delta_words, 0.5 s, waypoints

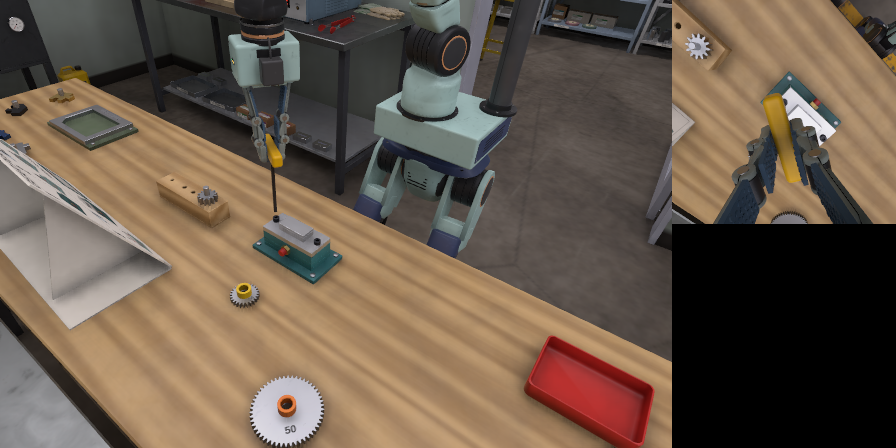R -103 377 669, 0 100 -1, 93 1 36, 17. Base. Camera 596, 2 63 78, 100 -3 0

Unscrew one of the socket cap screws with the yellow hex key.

R down 21 away 2 ccw 5 close 17 B500500500
